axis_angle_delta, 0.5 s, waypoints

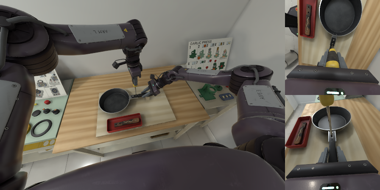R 543 -104 71, 0 77 -64, 100 0 0, 28. L 544 -49 215, 0 0 -100, 99 15 0, 29. Base. Camera 129 -16 633, 58 -11 -80, -19 -98 0

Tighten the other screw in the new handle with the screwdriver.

right position: 0.0 0.0 -0.1; rotation: -0.28 0.66 -0.70 0.1; gripper: 0.0
left position: -0.1 0.0 0.0; rotation: 0.00 -0.01 1.00 60.1; gripper: 0.0
base: 0.0 0.0 0.0
